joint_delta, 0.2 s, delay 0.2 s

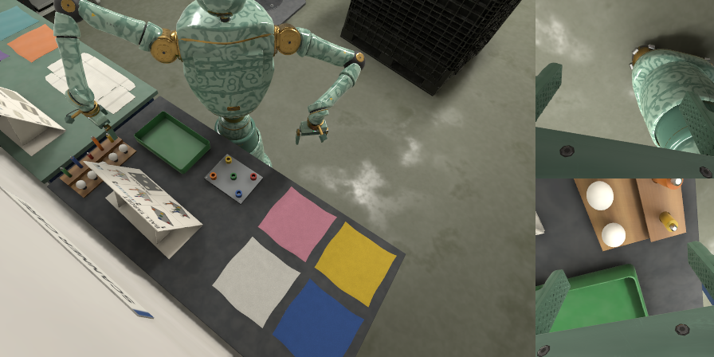R joints 18 124 -59 116 124 -47 52, 222 -560 178, -1 1 -100, -73 -69 0, 110. L joints 30 75 -47 128 95 -99 79, 322 339 101, 0 0 -100, 0 -100 0, 110. Torso joints 367. Base. Camera 1094 -12 1227, -46 10 -88, 14 99 4

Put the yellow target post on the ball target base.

R499500501500500500501500 L500500500499500500499500 B493467511
